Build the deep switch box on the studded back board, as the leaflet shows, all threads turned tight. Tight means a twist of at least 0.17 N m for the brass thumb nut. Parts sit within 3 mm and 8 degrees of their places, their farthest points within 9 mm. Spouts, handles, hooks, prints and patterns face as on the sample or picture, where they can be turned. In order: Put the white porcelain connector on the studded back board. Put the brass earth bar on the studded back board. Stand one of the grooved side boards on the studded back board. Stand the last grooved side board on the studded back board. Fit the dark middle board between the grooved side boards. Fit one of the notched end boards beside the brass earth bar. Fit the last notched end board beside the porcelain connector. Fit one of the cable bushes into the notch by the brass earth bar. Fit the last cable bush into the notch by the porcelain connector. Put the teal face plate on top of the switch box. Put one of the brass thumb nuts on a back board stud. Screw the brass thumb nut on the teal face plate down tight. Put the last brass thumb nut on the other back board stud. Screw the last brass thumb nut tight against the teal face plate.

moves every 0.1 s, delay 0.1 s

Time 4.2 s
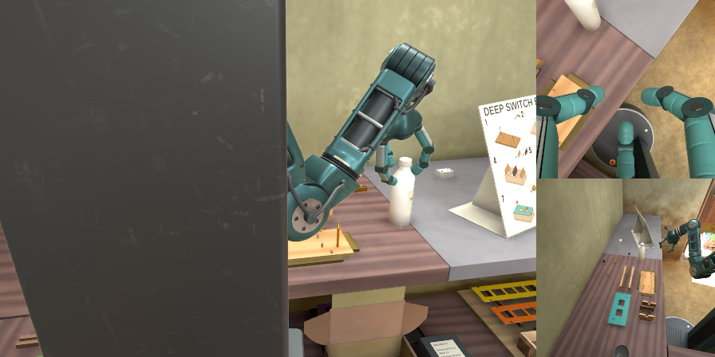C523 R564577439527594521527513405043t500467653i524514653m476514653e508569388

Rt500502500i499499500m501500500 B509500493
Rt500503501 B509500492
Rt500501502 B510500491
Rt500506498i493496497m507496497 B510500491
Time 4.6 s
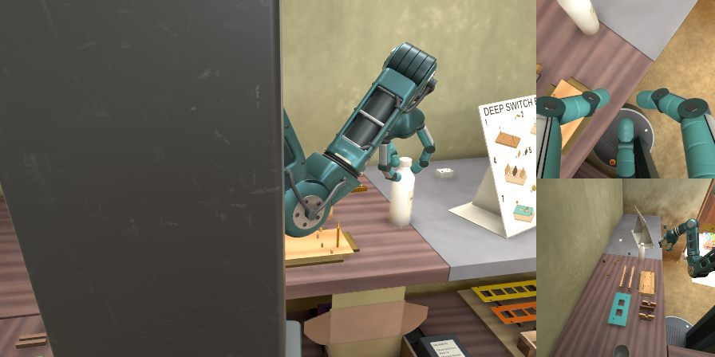C523 R565577441528594520525513404034t500472652i521512652m479512652e509569391

Rt500501500i501501501m499501501 B511500491
Ri502501501m498501501 B511500491
B511500491
B510500491
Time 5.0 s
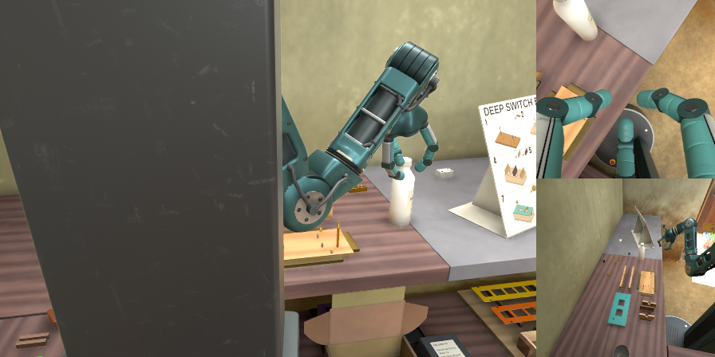C523 R568577443528594520522513403033t500474652i521512652m479512652e510569394

B509500491
B509500492
B509500493
B508500494
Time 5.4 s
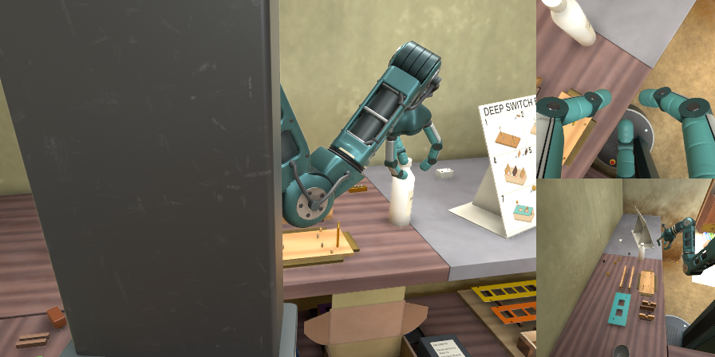C523 R570577445529594519520513403036t500473652i522513653m477513653e511569398

B506500494
B505500495
B504500497
B502500498
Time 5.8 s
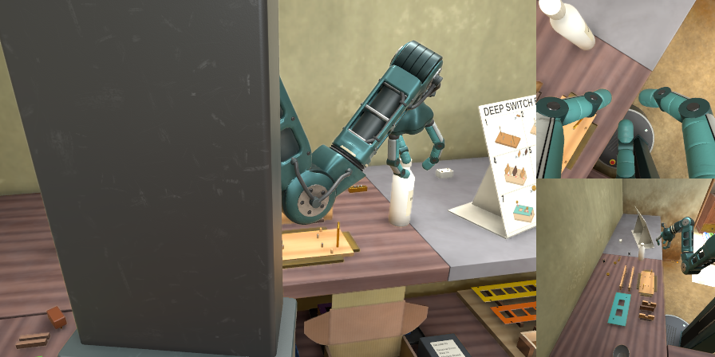C523 R572577446529594518519513403036t500473652i522513653m477513653e512569400

hold
hold
hold
hold
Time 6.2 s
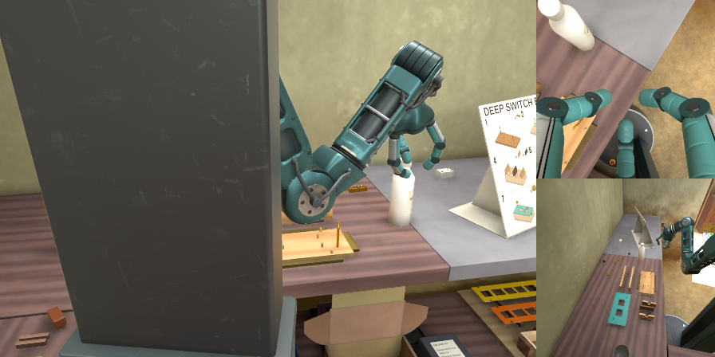C523 R572577446529594518518513403036t500473652i522513653m477513653e512569400

hold
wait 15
R496496502501499500500t500496500i504502500m496502500
R492491505501498499500
R485488509501496499500t500497500
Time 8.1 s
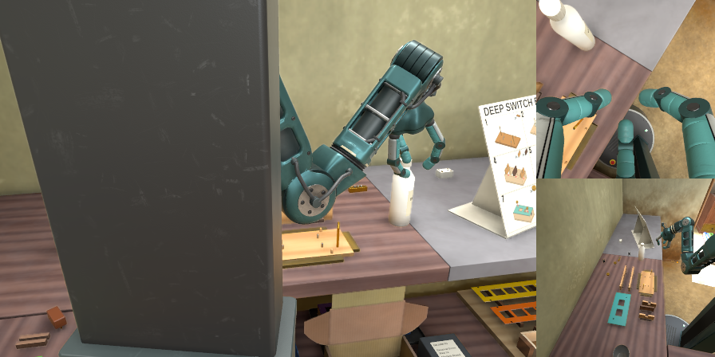C523 R572577446529594519519514403037t500473653i523513653m477513653e512569401

R481488511500494500500
R484492510499495501500
R489497507499496501500
R495500504
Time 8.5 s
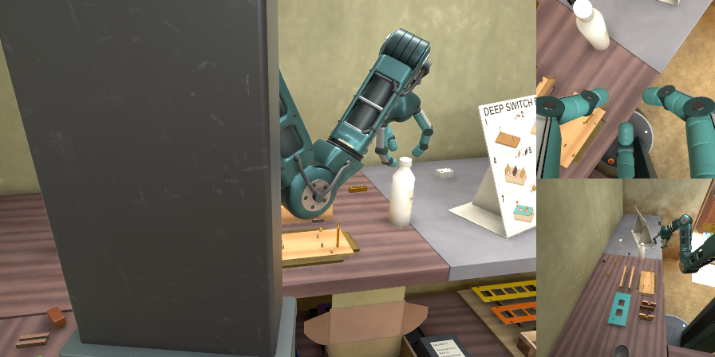C523 R566572452528594521525514404044t500470653i526515653m474515653e513568403

R498500501
hold
hold
hold
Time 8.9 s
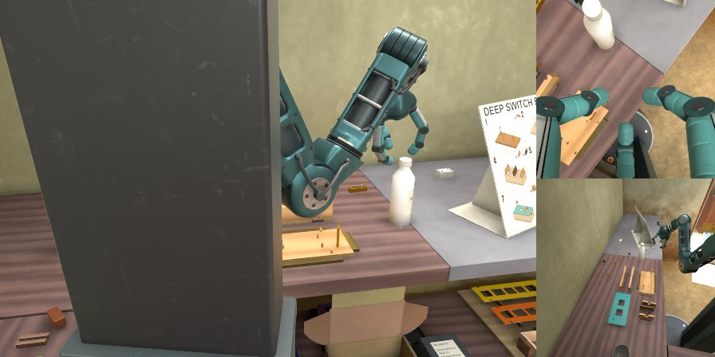C523 R565572453527594521527514405044t500470653i526515653m474515653e513568404

B500500503
B500500508
B500500515
R500500500 B500500521
B500500528
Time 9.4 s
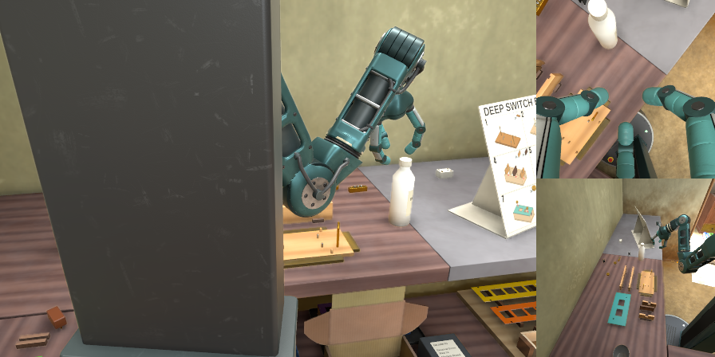C523 R563572455527594522529514405044t500470653i526515653m474515653e512568405

B500500533
R499500501 B500500539
B500500544
B500500549
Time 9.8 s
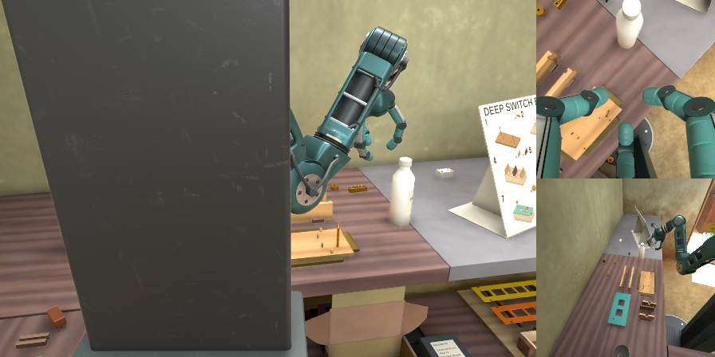C523 R555572462525594524538514408044t500470653i526515653m474515653e509568408

B500500554
B500500559
B500500563
R499500500 B500500567
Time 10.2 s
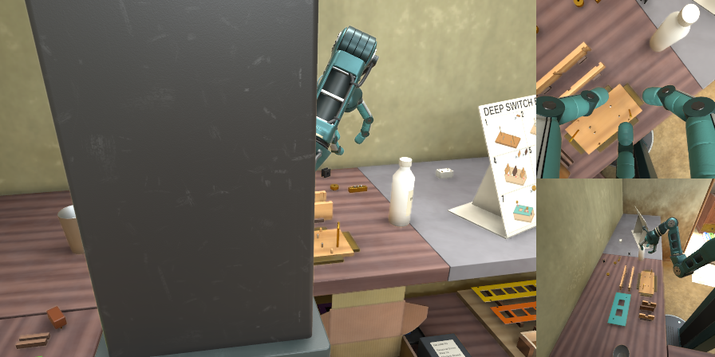C523 R539572473521594528552514415044t500470653i526515653m474515653e502568412

B500500571
B500500575
B500500578
B500500581
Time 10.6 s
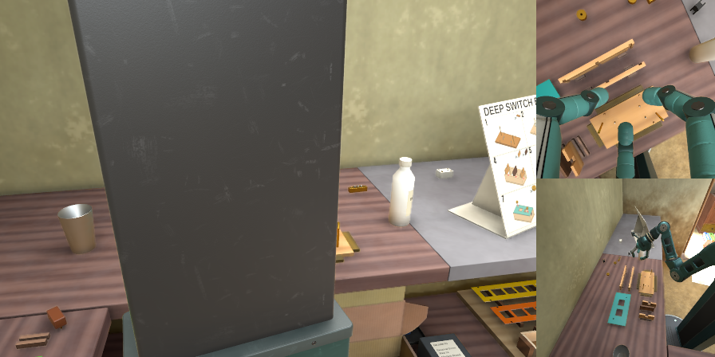C523 R516572483514594531568514428044t500470653i526515653m474515653e493568415

B500500583
B500500584
B500500587
B500500588
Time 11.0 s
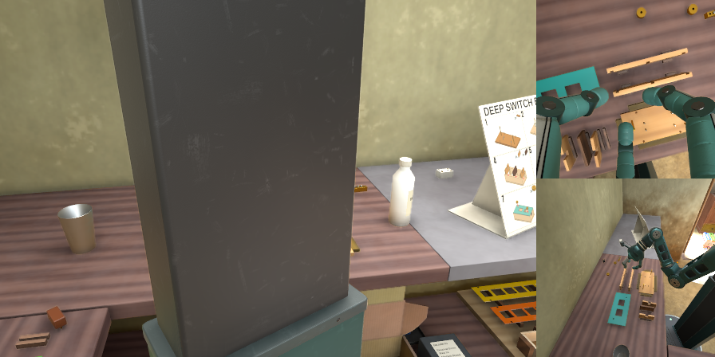C523 R488572488506594534583514446044t500470653i526515653m474515653e482568417

B500500589
B500500588
B500500589
B500500588
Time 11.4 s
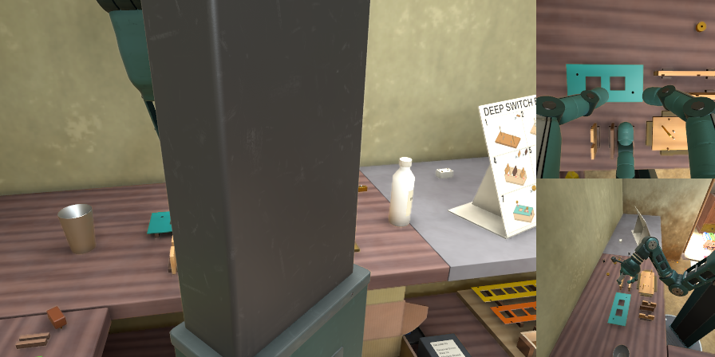C523 R457572486498594534594514469044t500470653i526515653m474515653e469568416

B500500587
B500500585
B500500583
B500500581
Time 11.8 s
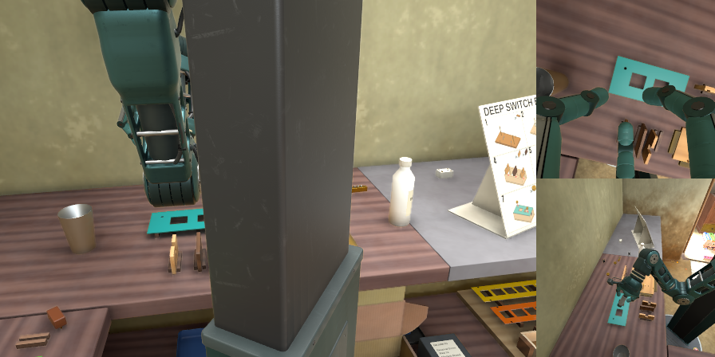C523 R428572477489594533599514494044t500470653i526515653m474515653e458568412

B500500578
B500500575
B500500571
B500500567
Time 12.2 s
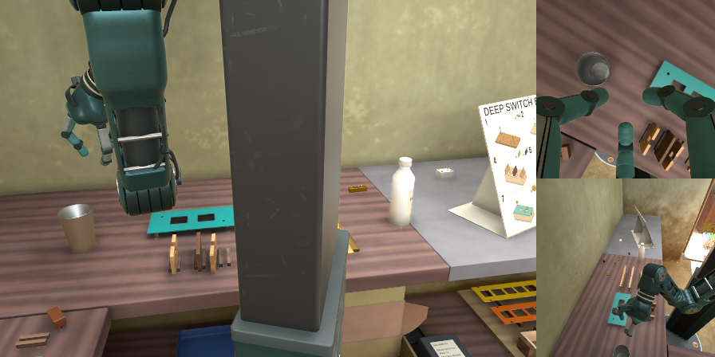C523 R405572462482594529598514517044t500470653i526515653m474515653e448568405

B500500563
B500500559
B500500553
B500500548
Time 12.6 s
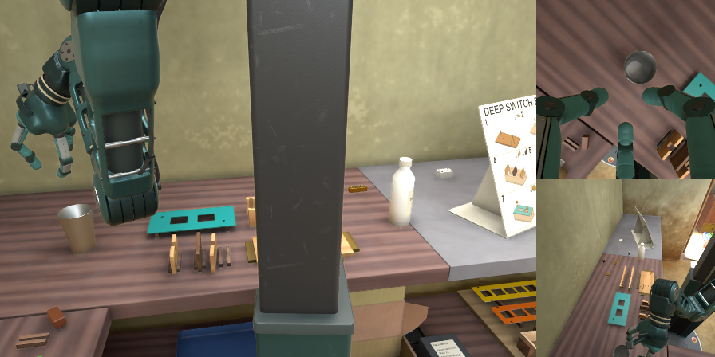C523 R388572446477594525593514535044t500470653i526515653m474515653e442568399

B500500544
B500500538
B500500532
R501500499 B500500526
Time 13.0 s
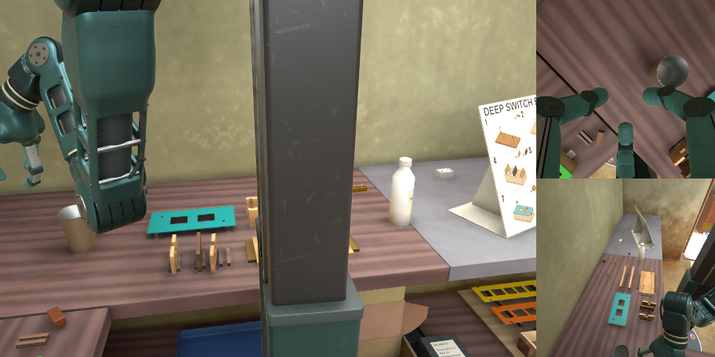C523 R379572433473594522587514547044t500470653i526515653m474515653e439568393

B500500521
B500500514
B500500508
B499500503
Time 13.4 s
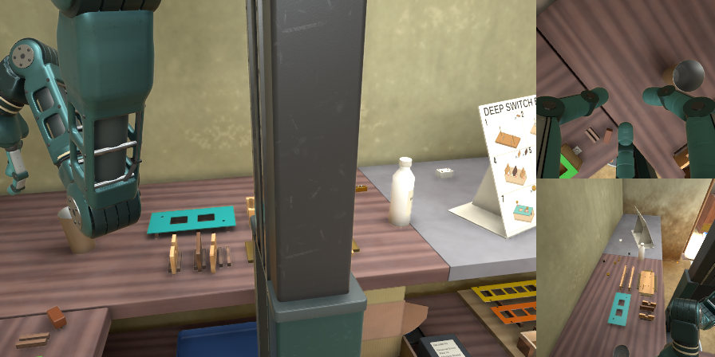C523 R375572427472594520584514553044t500470653i526515653m474515653e437568391

B494500501
B486500499
R501499498 B477500499
B468500500
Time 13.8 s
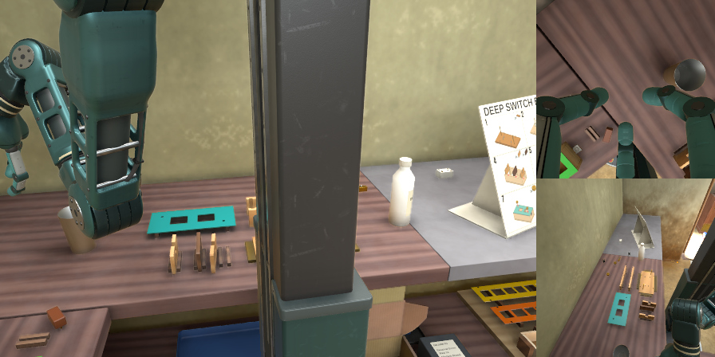C523 R377573427472594520584513553044t500470653i526515653m474515653e440568391

B460500500
B453500500
B447500500
B442500500
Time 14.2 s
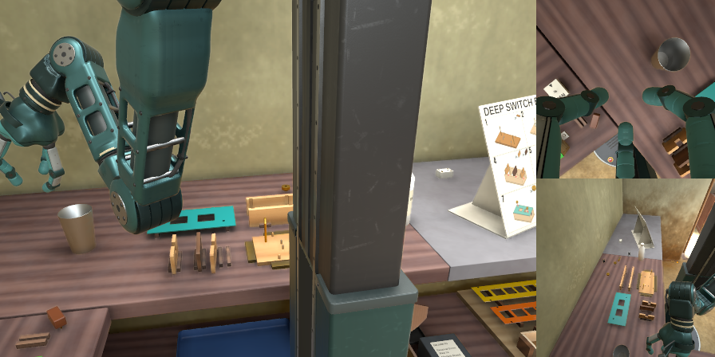C523 R393572430472594520584514553044t500470653i526515653m474515653e456568394

B437500500
B433500500
B430500500
B429500500
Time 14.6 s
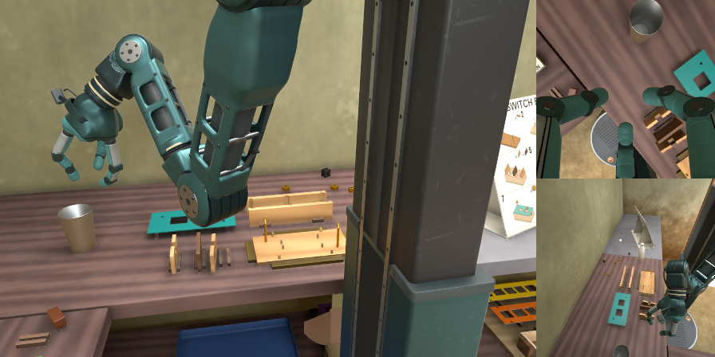C523 R419572434472594520584514553044t500470653i526515653m474515653e481568398

B428500500
B428500500
B429500500
B432500500
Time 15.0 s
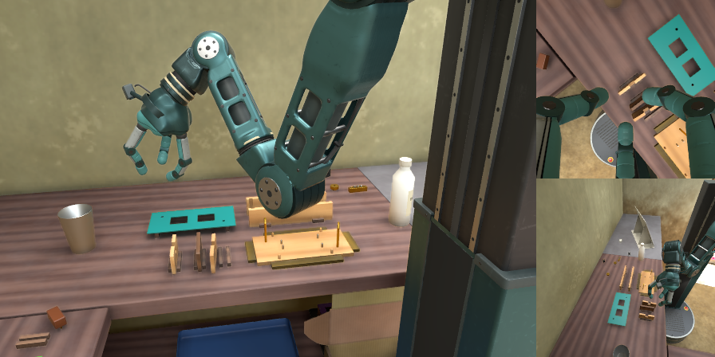C523 R450572439472594520584514553044t500470653i526515653m474515653e512568403

B434500501
B439500501
B445500500
B451500500
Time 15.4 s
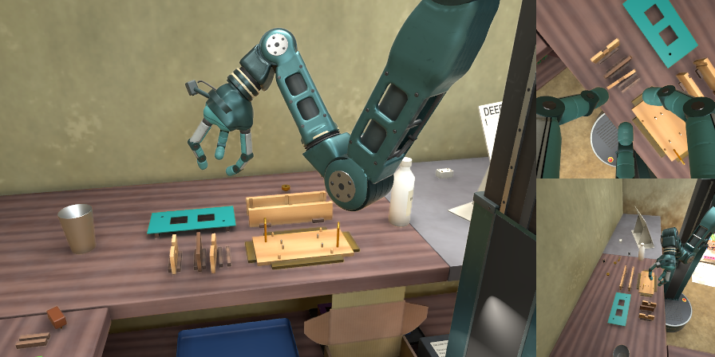C523 R477572444472594520583514553044t500470653i526515653m474515653e539568408

B458500500
B465500500
B473500500
B481500500
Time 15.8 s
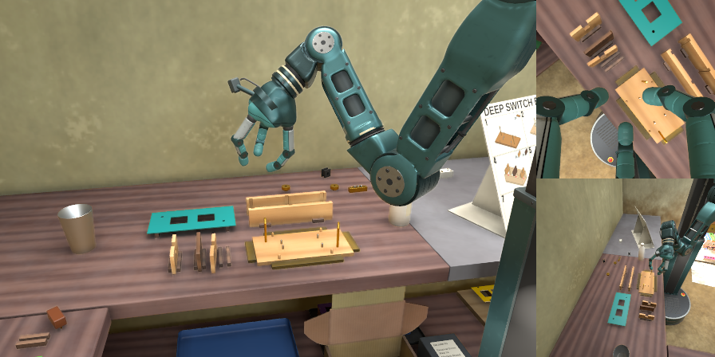C523 R496572447472594520583514553044t500470653i526515653m474515653e557568411

B490500500
B498500498
B502500494
B503500487
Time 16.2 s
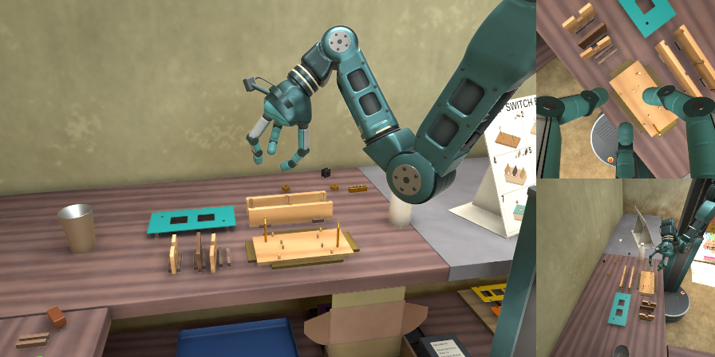C523 R501572448472594520584514553044t500470653i526515653m474515653e563568412

B504500480
B505500473
B507500466
B508500460
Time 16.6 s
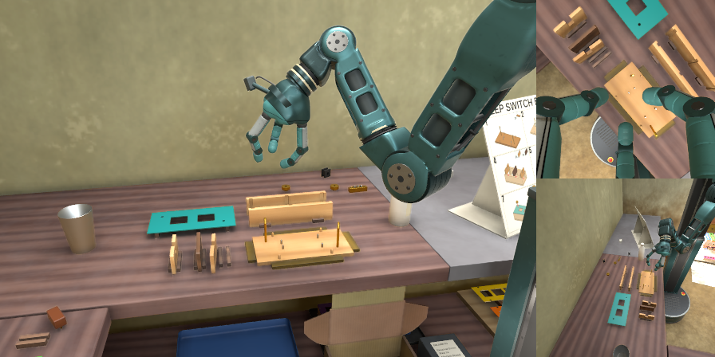C523 R502572453473594521586514549044t500470653i526515653m474515653e562568414

R500500501 B510500454
B511500448
R501500500 B512499443
B513499438
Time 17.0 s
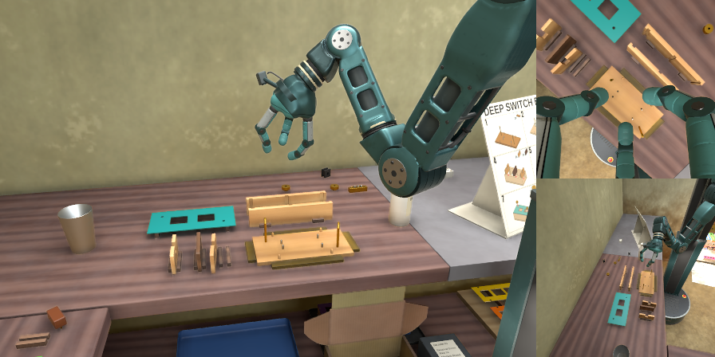C523 R507572466476594525592514537044t500470653i526515653m474515653e561568419

B514499433
B515499429
B516499426
B517499423
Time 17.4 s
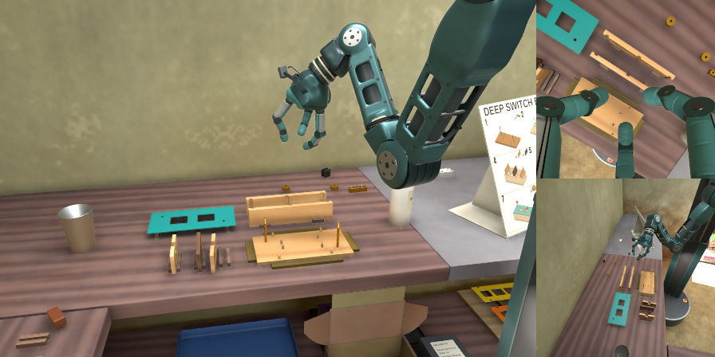C523 R518572483481594529597514518044t500470653i526515653m474515653e562568427

B517499419
B517499416
R501500499 B518498415
B518498413
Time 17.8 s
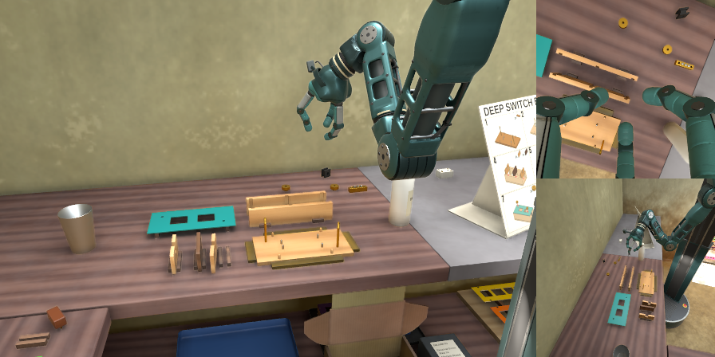C523 R535572500489594533599514495044t500470653i526515653m474515653e565568435

B518498412
B518498413
B519498414
B518498415
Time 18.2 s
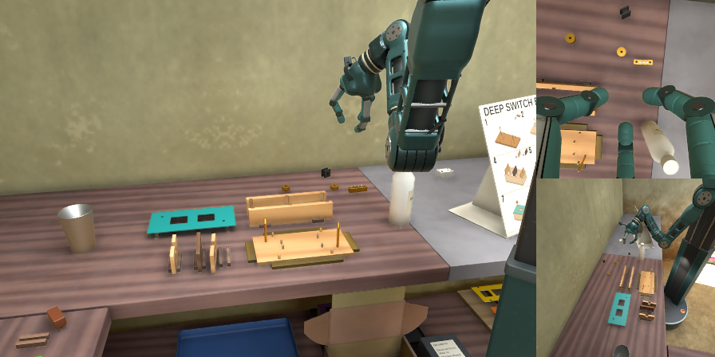C523 R558572514497594534594514470044t500470653i526515653m474515653e570568444

B518498417
B517498419
B517498422
B516498424
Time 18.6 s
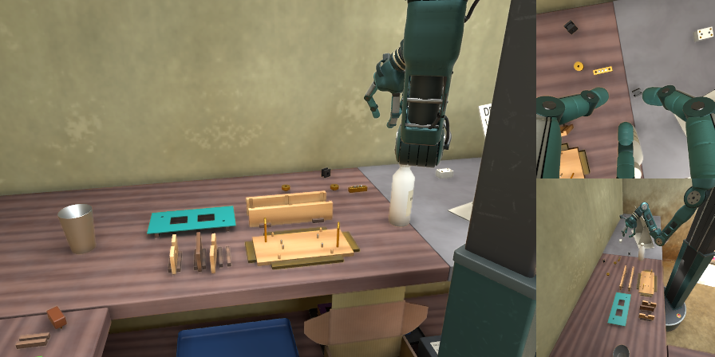C523 R582572522506594534584514448044t500470653i526515653m474515653e576568451

B515499429
B514499433
B513499436
B512499440
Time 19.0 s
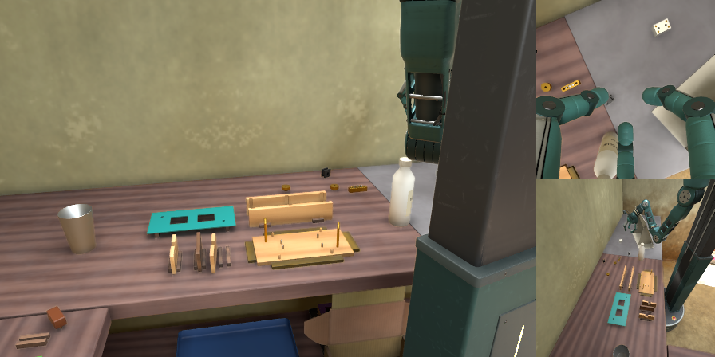C523 R604572524513594532571514431044t500470653i526515653m474515653e583568455

B511499446
R499500500 B510499452
B509499458
B507499464
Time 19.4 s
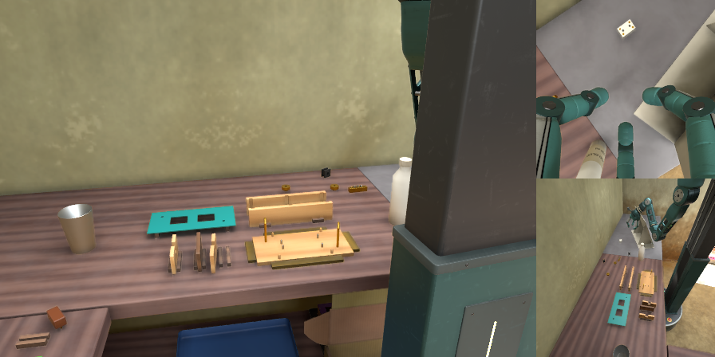C523 R621572521518594529559514420044t500470653i526515653m474515653e589568457

B506499470
B505499477
R500499500 B504499484
R499500501 B502499490
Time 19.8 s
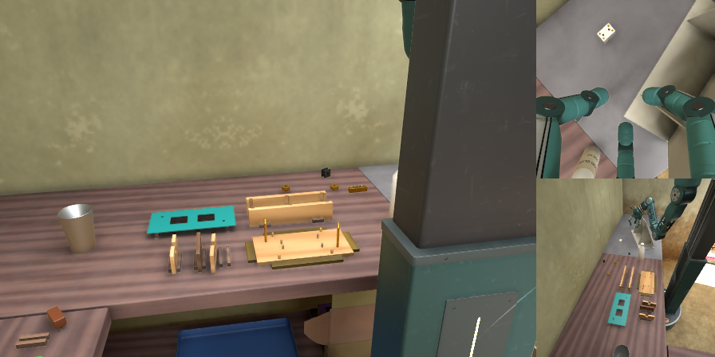C523 R630572519521594528551514415044t500470653i526515653m474515653e593568458

hold
hold
hold
R501494505502500498500 B500500500
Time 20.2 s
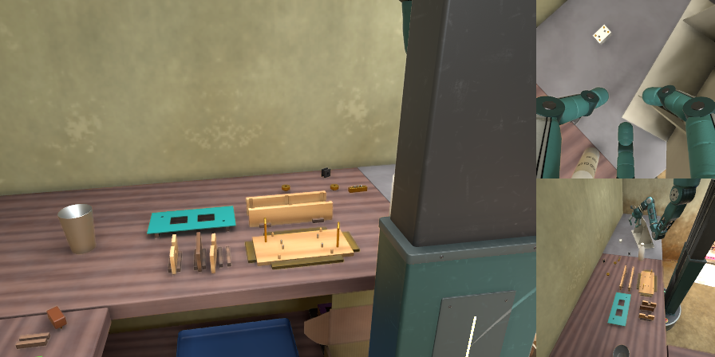C523 R631572519521594527550514414044t500470653i526515653m474515653e593568458

R503490512503499495500
R506497523503499490500
R508509533501498487500
R509523542498498483500
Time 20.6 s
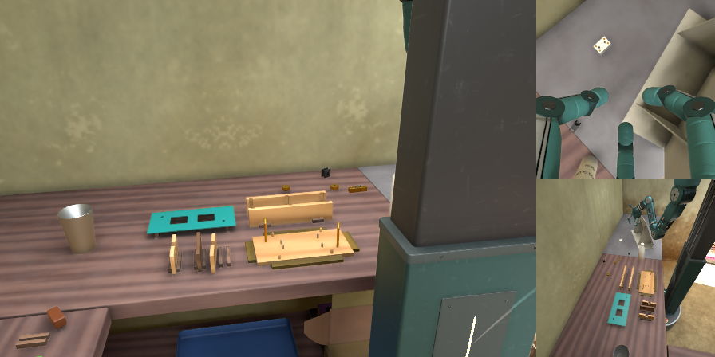C523 R633570524528591531551513415044t500470653i526515653m474515653e593568460

R510534548496499481500
R509543550494499479500
R509546549492498479500
R507548544491498480500
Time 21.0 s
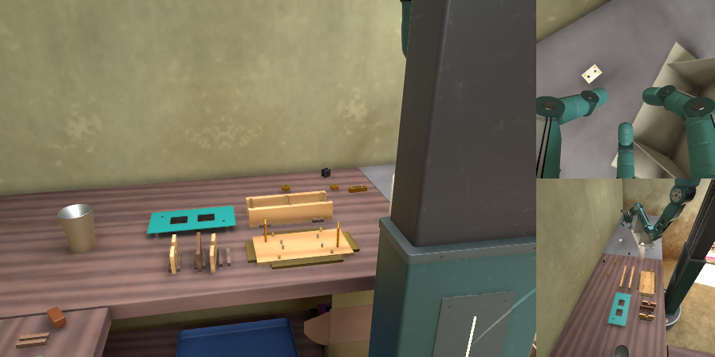C523 R638583543550583526554494416044t500470653i526515653m474515653e587568466

R505547537490498483500
R503547524490498487500
R501546513492499492500
R500543504496499496500
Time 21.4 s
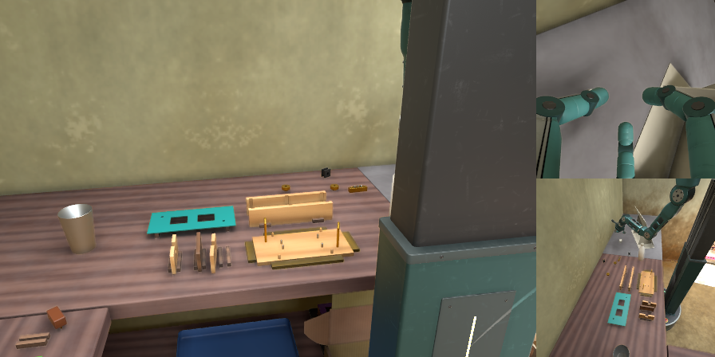C523 R641602558568571516552469420044t500470653i526515653m474515653e584564475

R500538500
R500528499
R500517500
R500508500500500500500
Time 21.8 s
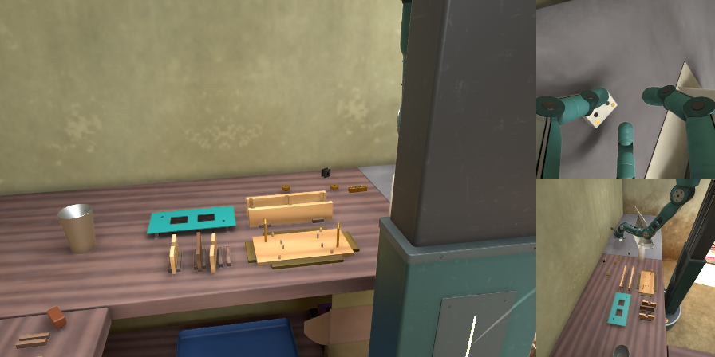C523 R641618559571569514551464422044t500470653i526515653m474515653e584563477

hold
hold
hold
R500503500
R499507500
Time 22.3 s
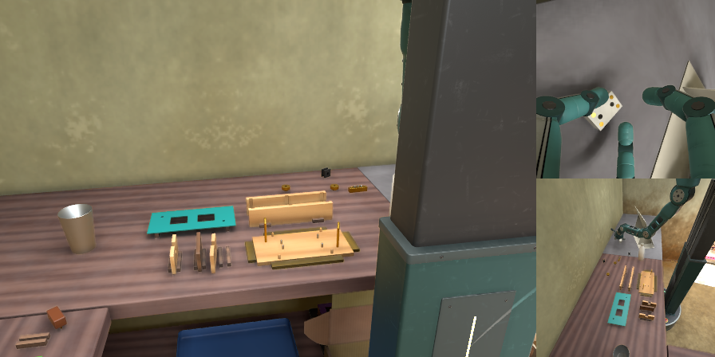C523 R641620559571569514551464422044t500470653i526515653m474515653e584563477

R499512501
R500516501t500503500i497498500m503498500
R500514500t500505500i495497500m505497500
R500510500t500505500
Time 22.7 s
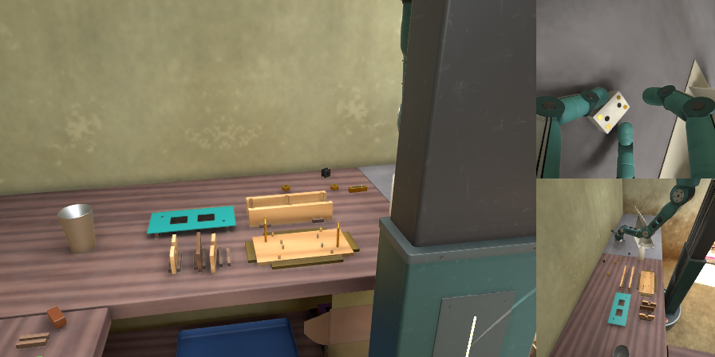C523 R641625559571569514551464422043t500470653i526515653m474515653e584562479

Rt500505500i495497500m505497500
Rt500501500i499499500m501499500
Rt500504499i494497498m506497498
Rt500508497i490494495m511494495
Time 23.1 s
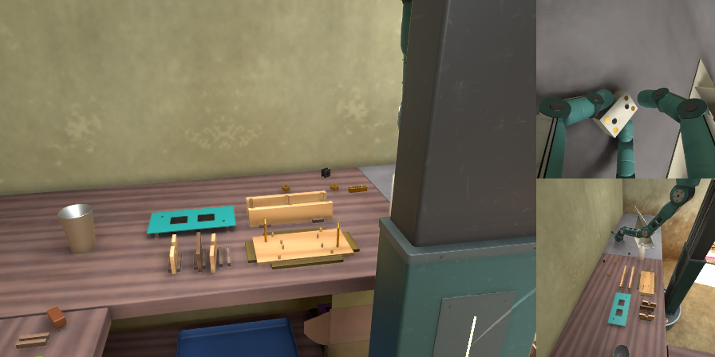C523 R641627559571569514551464422032t500475653i520512653m479512653e585562479

Rt500511495i487492493m514492493
hold
Rt500512496m513492494
Rt500511496i498499500
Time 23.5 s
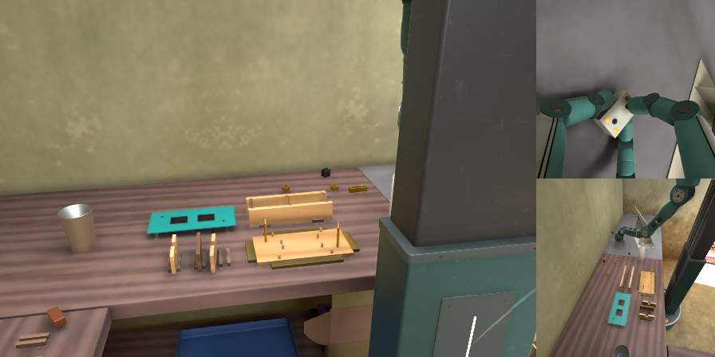C523 R641627559571569514551464422020t500477652i509505647m481511652e585562479

R500497500
R500493500
R500488500
R500485500
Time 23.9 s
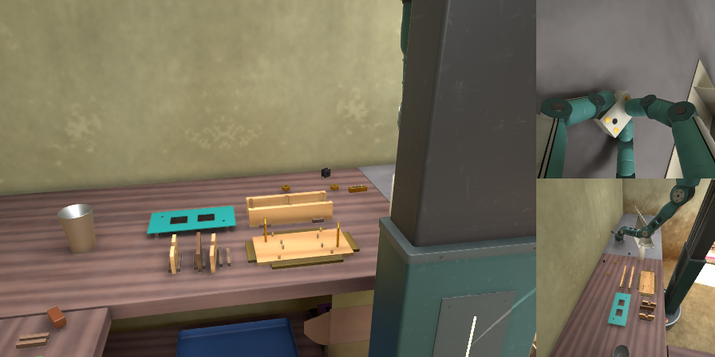C523 R641626559571569514551464422019t500477652i507504647m480511652e585562479

R500486500
R500490500t500509497i501501501m512493495
R500495500t500509496
Rm511493495
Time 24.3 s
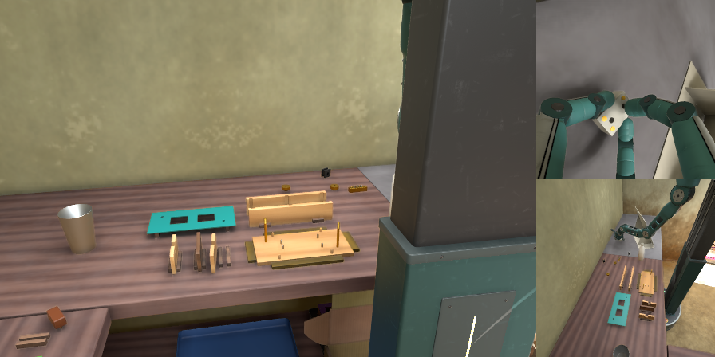C523 R641621559571569514551464422019t500477652i507504647m480511652e584563478

Rt500509497i502501501m510494496
Rt500508497
R498499499501500501500i502501501m510494496
R492493498504498504500m509494496
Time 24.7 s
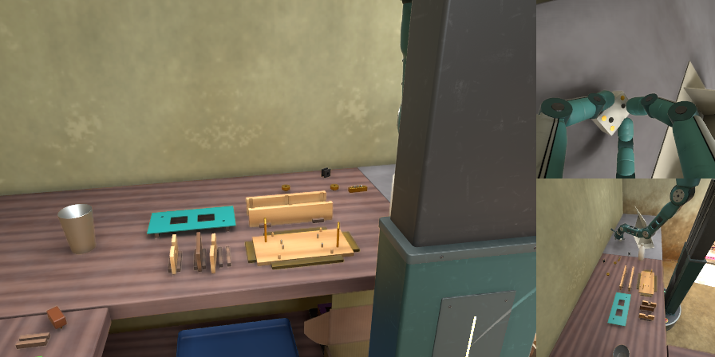C523 R641620560571569514551464422021t500477652i509505648m480511652e584563478

R484485497507496508500t500507497i502501501
R469475494510493511500m509495496
R454470491511490512500
R445477487511488511500
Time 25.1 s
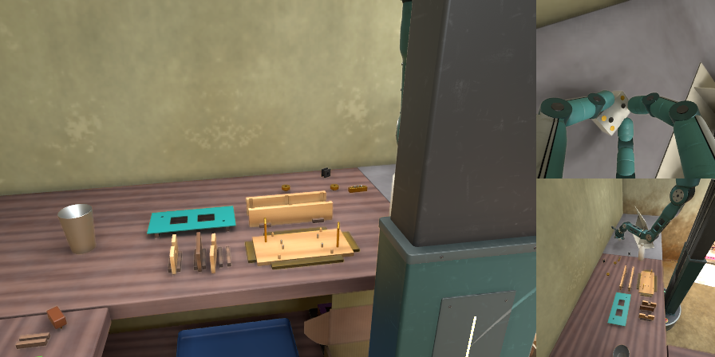C523 R631613558560575527560480423022t500477652i511506649m480511652e582567470

R441488485510487511500t500508497i499499500m510494496
R440497482509486510500t500509497i498499499m510494495
R441500480507486508500m511493495
R442501478505486506500i499500499m510494495
